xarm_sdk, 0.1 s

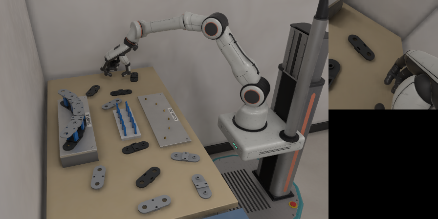R 651 -443 29, -1 0 -100, 97 -25 -1, 30, tips 23 31 157, 23 102 158, 9 62 105, -14 57 94, -30 55 85. Base. Camera 809 1116 828, -22 -81 -55, -96 27 0
arm.set_servo_cartesian([651.0, -443.4, 29.3, -179.6, 0.2, 75.8])
arm.set_gripper_position(186)
arm.move_thumb(22.7, 30.9, 156.6)
arm.move_index(22.9, 102.2, 158.0)
arm.move_middle(8.5, 61.9, 105.5)
arm.move_ring(-14.2, 57.2, 93.6)
arm.move_little(-30.2, 55.4, 84.7)
base.move(0.0, 0.0, 0.0)

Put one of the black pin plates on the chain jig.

arm.set_servo_cartesian([637.8, -446.6, 37.0, -179.6, 0.2, 75.8])
arm.set_gripper_position(184)
arm.move_thumb(23.0, 30.9, 157.1)
arm.move_index(22.8, 102.3, 158.1)
arm.move_middle(8.6, 61.9, 105.4)
arm.move_ring(-14.3, 57.5, 93.6)
arm.move_little(-29.6, 55.9, 85.3)
